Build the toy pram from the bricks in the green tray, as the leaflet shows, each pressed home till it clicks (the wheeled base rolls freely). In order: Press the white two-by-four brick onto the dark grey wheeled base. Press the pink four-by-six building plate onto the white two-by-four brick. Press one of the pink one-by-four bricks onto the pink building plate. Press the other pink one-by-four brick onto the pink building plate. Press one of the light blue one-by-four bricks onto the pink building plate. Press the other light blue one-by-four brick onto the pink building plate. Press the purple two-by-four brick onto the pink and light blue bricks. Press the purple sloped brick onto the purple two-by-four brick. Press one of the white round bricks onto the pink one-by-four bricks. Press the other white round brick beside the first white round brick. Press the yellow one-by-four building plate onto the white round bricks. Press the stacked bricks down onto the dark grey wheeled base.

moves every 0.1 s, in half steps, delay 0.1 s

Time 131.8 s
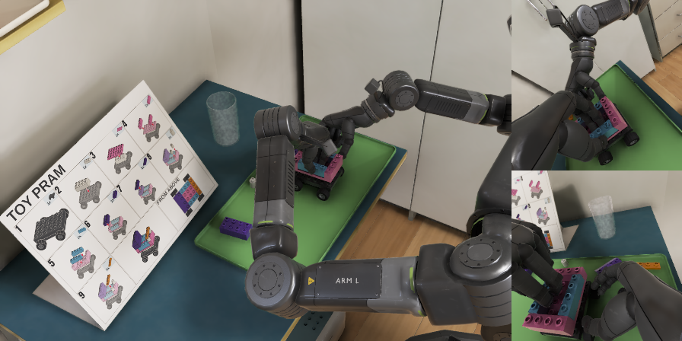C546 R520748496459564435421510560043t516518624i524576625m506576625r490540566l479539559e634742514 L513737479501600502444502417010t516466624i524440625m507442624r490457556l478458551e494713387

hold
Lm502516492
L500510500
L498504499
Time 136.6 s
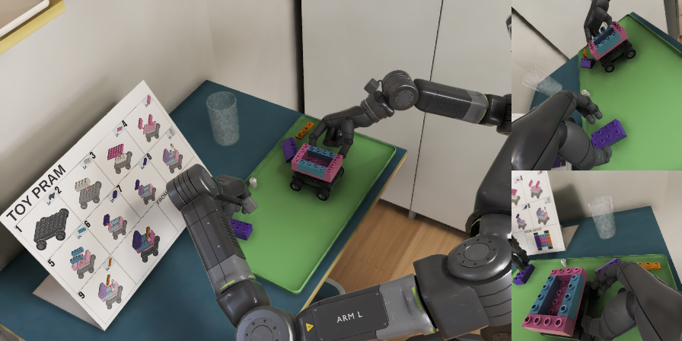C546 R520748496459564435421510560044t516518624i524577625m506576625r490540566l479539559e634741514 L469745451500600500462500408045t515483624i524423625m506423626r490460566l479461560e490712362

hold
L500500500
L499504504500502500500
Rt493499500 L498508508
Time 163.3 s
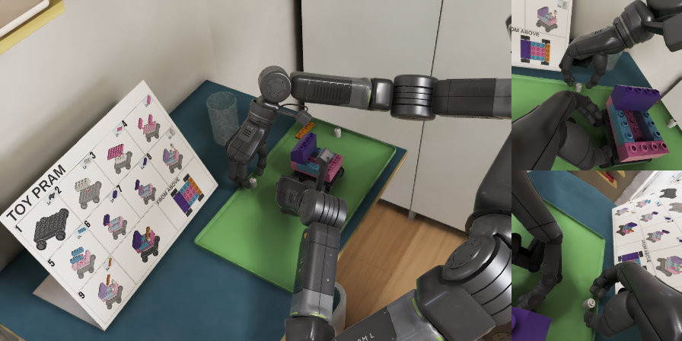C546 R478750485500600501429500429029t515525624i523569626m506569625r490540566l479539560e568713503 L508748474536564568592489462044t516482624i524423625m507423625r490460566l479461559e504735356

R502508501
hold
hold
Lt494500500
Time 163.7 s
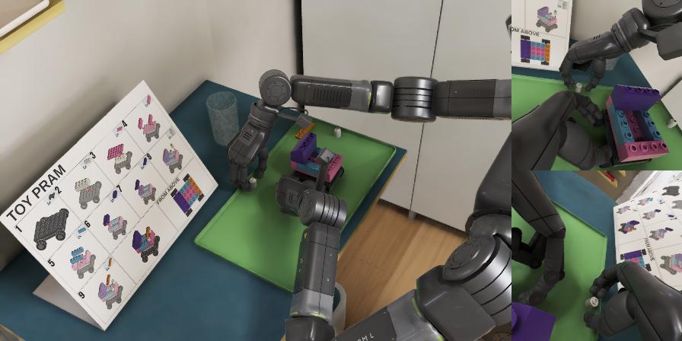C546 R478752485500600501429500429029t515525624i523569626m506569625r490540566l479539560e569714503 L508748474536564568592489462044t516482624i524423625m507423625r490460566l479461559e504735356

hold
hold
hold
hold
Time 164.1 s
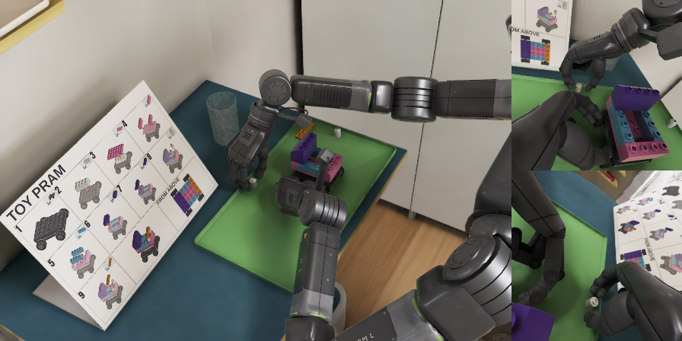C546 R478752485500600501429500429029t515525624i523569626m506569625r490540566l479539560e569714503 L508748474536564568592489462044t516483624i524423625m507423625r490460566l479461559e504735356

R503498503
hold
hold
Rt500501500i500498500m500499500
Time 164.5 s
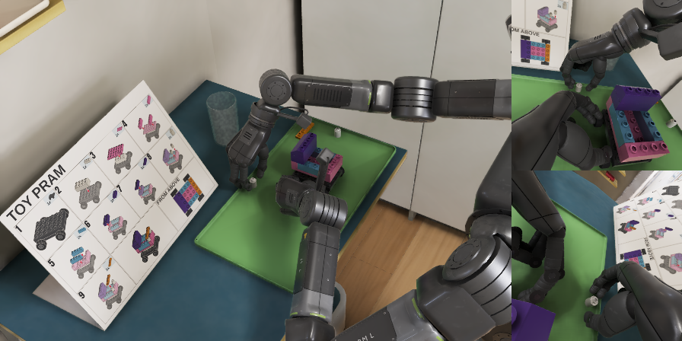C546 R478752485500600501429500429029t515525624i523569626m506569625r490540566l479539560e569714503 L508748474536564568592489462045t516483624i524423625m507423625r490460566l479461559e504735356

Rt500506500i500494500m500495500
Ri500494500
Rt500505500i500493500m500495500
Rt500504500i500493500m500495500
Rt500504500i500493500m500495500
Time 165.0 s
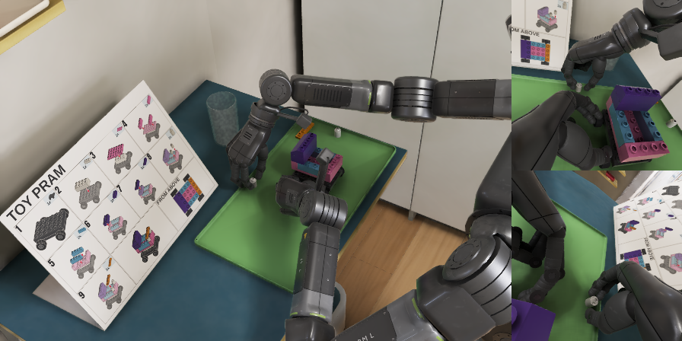C546 R478752485500600501429500429018t515530624i523562626m506564625r490540566l479539560e569714503 L508748474536564568592489462045t516483624i524423625m507423625r490460566l479461559e504735356

Rt500504500i500493500m500495500
Rt500500499i500498499m500494500
Rm500494500
Rm500494500 Lt494499500
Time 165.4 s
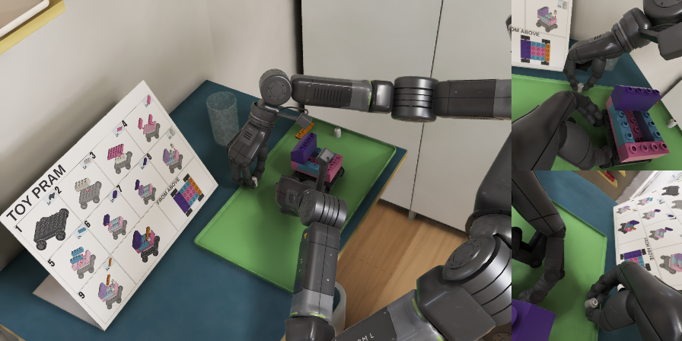C546 R478752485500600501429500429010t515532625i524557627m506558626r490540566l479539560e569714503 L508748474536564568592489462045t516483624i524423625m507423625r490460566l479461559e504735356

Rt501504499i500496499m500499499
Rt501510498i499494499m500498498r500500498l500500499
Rt501513497i499493498m500497497r500500497l501500497
hold
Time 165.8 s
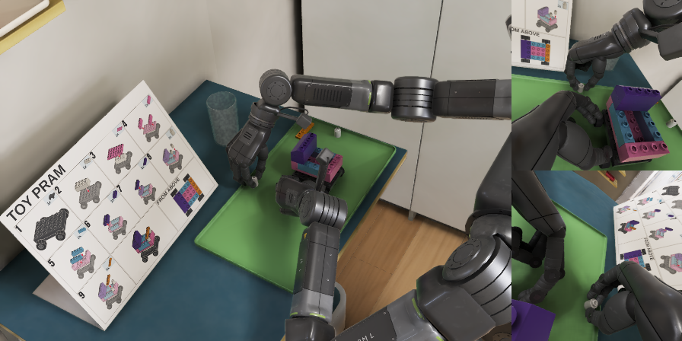C546 R478752485500600501429500429009t515532624i524556626m507555625r490540566l479539559e569714503 L508748474536564568592489462044t516483625i524423625m507423625r490460566l479461559e504735356

Rr500500497l501501497
Rr500500497l500500498
Rm499495498l500500498
Ri498493498r500500497l500500498
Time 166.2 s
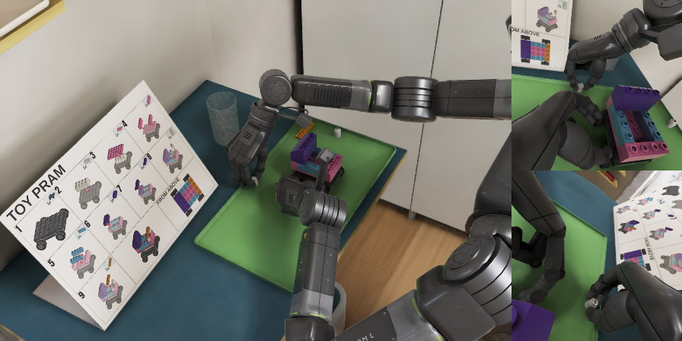C546 R478752485500600501429500429008t515533624i524556626m507555625r490540562l479540556e569714503 L508748474536564568592489462044t516483625i524423625m507423625r490460566l479461559e504735356

R502482501500506500500t502512497l500501498 Lt494499499
R504454499500516500500r500501497l500501498
R511426499499524502500i498492497l500501498
R521404500497532501500l500501498
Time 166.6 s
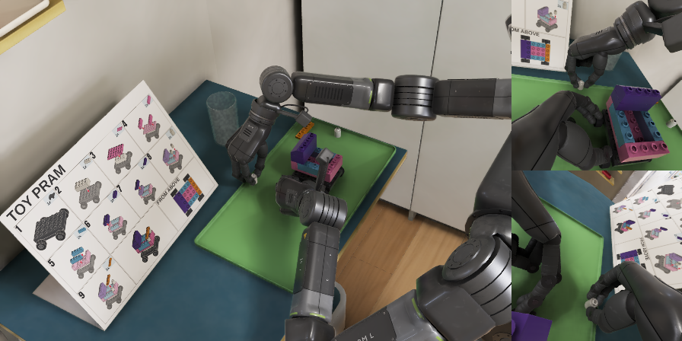C546 R478748485500600501426501433007t515533624i524556626m506555625r490541559l479540553e569714504 L508748474536564568592489462044t516483624i524423625m507423625r490460566l479461559e504735356

R537398501497536501500t502513496i498491496r499501498e526480544
R554402501498536499500t502514495m500495497l500501499
R571414502498536499500r499501499
R585426502498538499500t502514496r500502499
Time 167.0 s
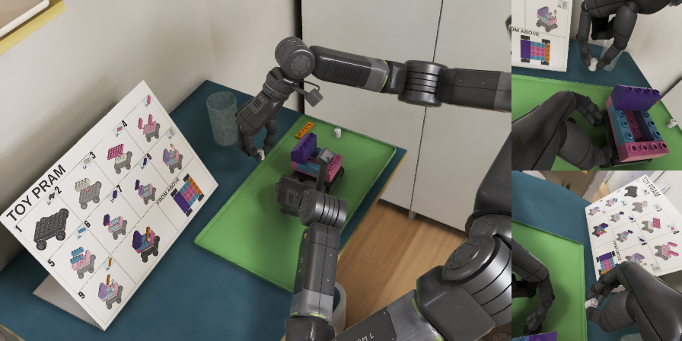C546 R485728485499600500411499453007t515533624i524556626m506555625r490542556l478541551e575711512 L508748474536564568592489462044t516483624i524423625m507423625r490460566l479461559e504735356

R598448502498538499500
R609466501498536499500
R611492502498536499500
R608516503498536499500
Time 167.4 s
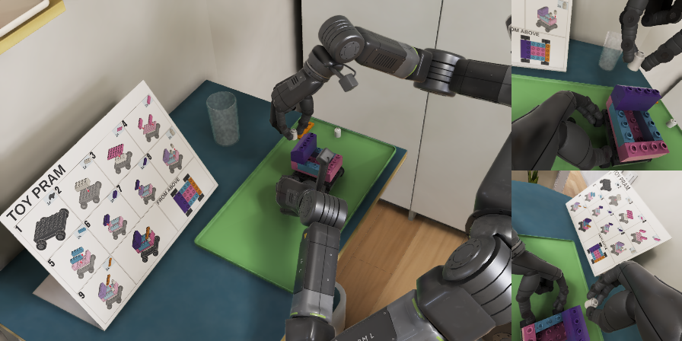C546 R505716485498600499402498479007t515533624i524556626m506555625r490543556l478542551e586711521 L508748474536564568592489462044t516483624i524423625m507423625r490460566l479461559e504735356

R592540502498536499500
R569560501498536499500
R540564500498532499500
R517552499501524498500
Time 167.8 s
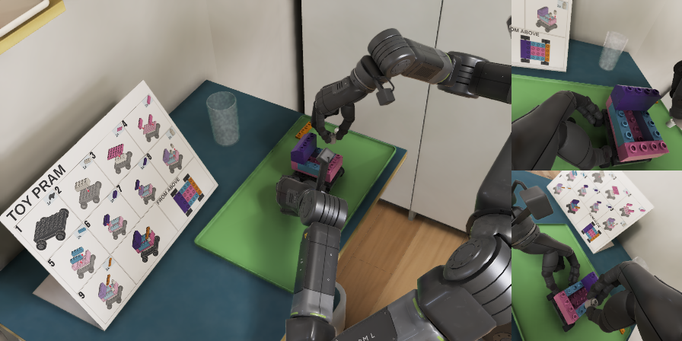C546 R524723486497600499400497506007t515533624i524556626m506555625r490543556l478542551e601719526 L508748474536564568592489462044t515483624i524423625m507423625r490460566l479461559e504735356

R504530499501514498500
hold
R500502500
hold
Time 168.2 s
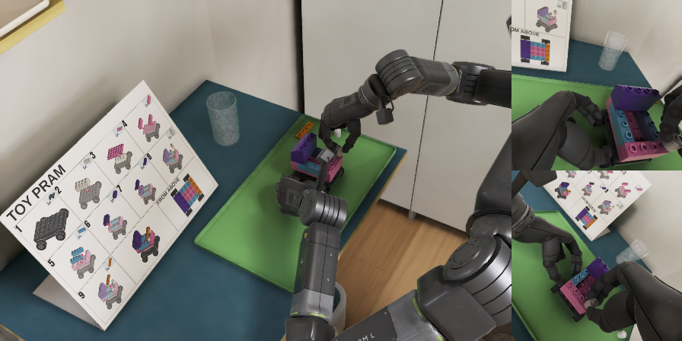C546 R526731486497600499402497518007t515533624i524556626m506555625r490543556l478542551e604723525 L508748474536564568592489462044t516483624i524423625m507423625r490460566l479461559e504735356

hold
Lt495500500
hold
R498500499i498490496m499496498
hold
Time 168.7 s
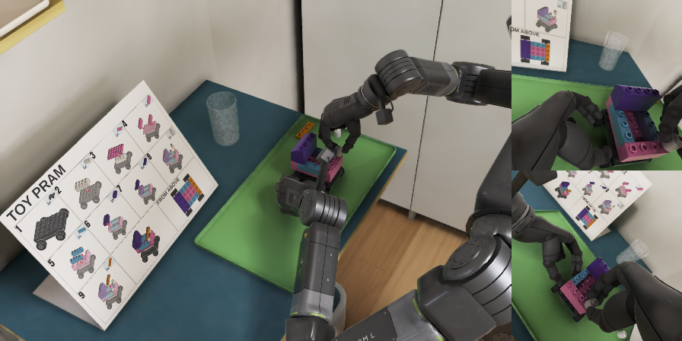C546 R526731486497600499402497518007t515533624i524556626m506555625r490543556l478542551e604723524 L508748474536564568592489462044t516483624i524423625m507423625r490460566l479461559e504735356

hold
hold
R502498501498500499500
R502498501496500499500
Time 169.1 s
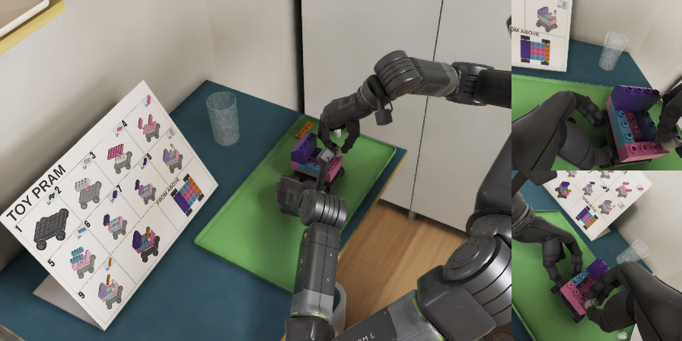C546 R526731485497600499402497518007t514534624i525555625m506555625r490543556l478542551e604723524 L508748474536564568592489462045t516483624i524423625m507423625r490460566l479461559e504735356

R502500501
R500502500
R500504500 Lt495499500
R501504498
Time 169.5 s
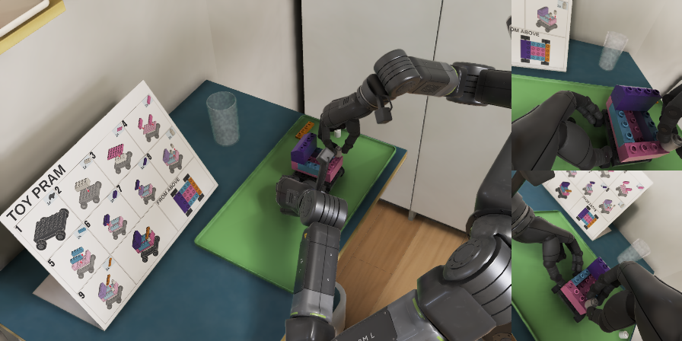C546 R526731486498600498402498518006t514534624i525555625m506555625r490543556l478542551e604723524 L508748474536564568592489462045t515483624i524423625m507423625r490460566l479461559e504735356

R502504501
R502504501t504513496i497489496m500496499
Lt495498500
hold
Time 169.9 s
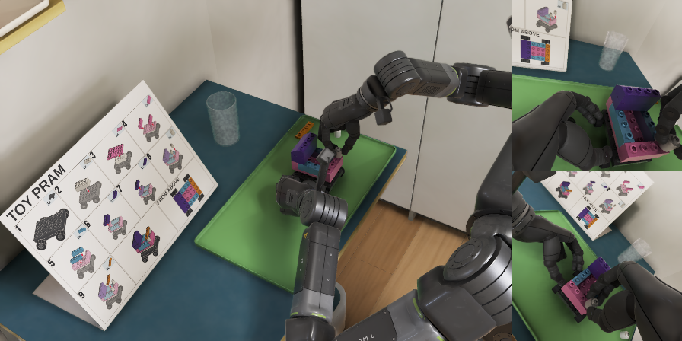C546 R526732485498600498402498518006t514534624i525555625m506555625r490543556l478542551e605724524 L508748474536564568592489462045t515483625i524423625m507423625r490460566l479461559e504735356

hold
hold
hold
hold
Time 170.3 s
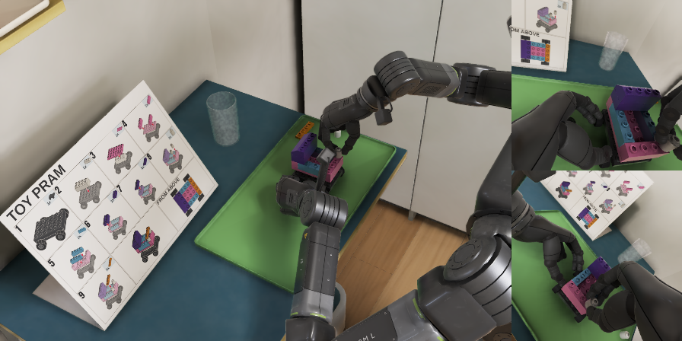C546 R526732485498600498402498518006t514534624i525556626m506554625r490543556l478542551e605724524 L508748474536564568592489462044t516482625i524423625m507423625r490460566l479461559e504735356

hold
Ri496488495m501497499 Lt495499499
hold
hold
R500498500
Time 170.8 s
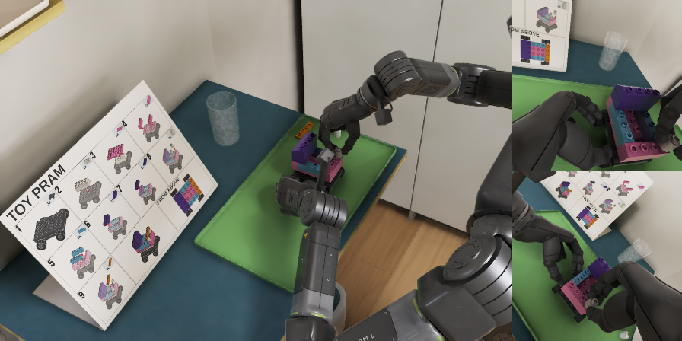C546 R526732485497600498402498518007t515534624i524556626m507555625r490543556l478542551e605724524 L508748474536564568592489462044t516483624i524424625m507423625r490460566l479461559e504735356

R502494501 L500506500
R502494501497500501500
R504494501494500505500
hold
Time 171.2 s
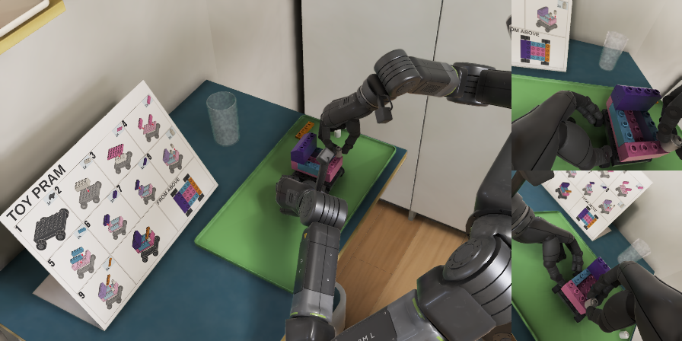C546 R526731485497600496402498518007t515534624i524556626m507555625r490543556l478542551e605724524 L508748474536564568592489462044t516482624i524423625m507423625r490460566l479461559e504735356

hold
Lt495500500
hold
hold
R500500500504500501500 Lt494500500
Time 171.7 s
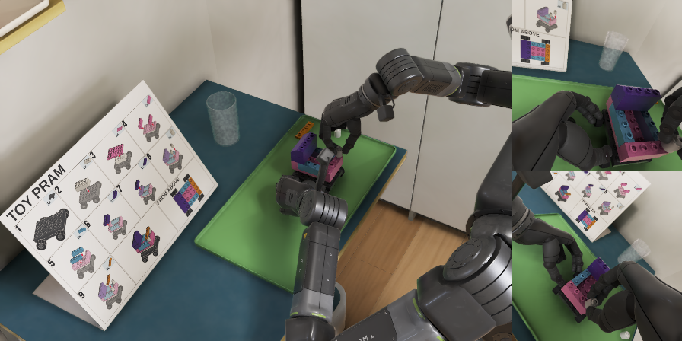C546 R526731485496600495402497518007t515534624i524556626m507555625r490543556l478542551e606724525 L508748474536564568592489462044t516482624i524423625m507423625r490460566l479461559e504735356

R498502499506500500500
R498502499
R500502500503500499500
R500502500
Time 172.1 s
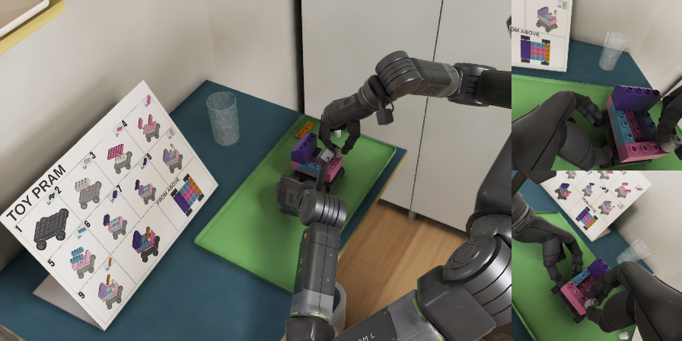C546 R526731486496600498402497518007t515534624i524556626m507555625r490543556l478542551e605724524 L508748474536564568592489462045t516483625i524423625m507423625r490460566l479461559e504735356

R500502500
R500504500t502513496m500498499
hold
hold
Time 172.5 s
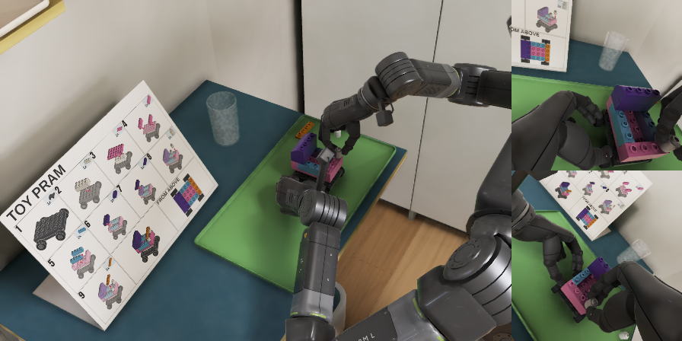C546 R526732486496600499402497518007t515533624i524556626m507554625r490543556l478542551e605724524 L508748474536564568592489462044t516483625i524423625m507423625r490460566l479461559e504735356

R500506500
R500508500
R500510500
R500510500
